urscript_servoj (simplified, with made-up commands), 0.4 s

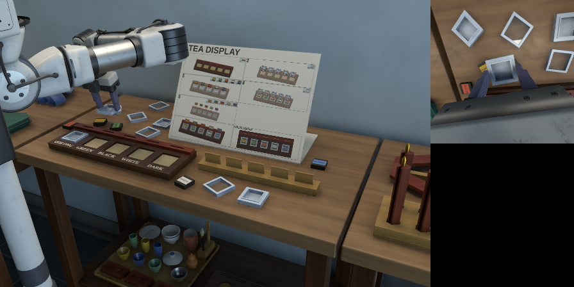R joints 21 91 -97 111 76 -80 77, 668 272 875, 21 6 -98, 26 -97 0, 57. Torso joints 657. Base. Camera -128 -781 1377, 70 54 -46, 59 -80 -4
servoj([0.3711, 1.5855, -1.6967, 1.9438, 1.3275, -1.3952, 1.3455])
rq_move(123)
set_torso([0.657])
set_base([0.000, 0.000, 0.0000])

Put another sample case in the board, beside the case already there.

servoj([0.5199, 1.5897, -1.7387, 2.2739, 1.2647, -1.4322, 1.5929])
rq_move(144)
set_torso([0.664])
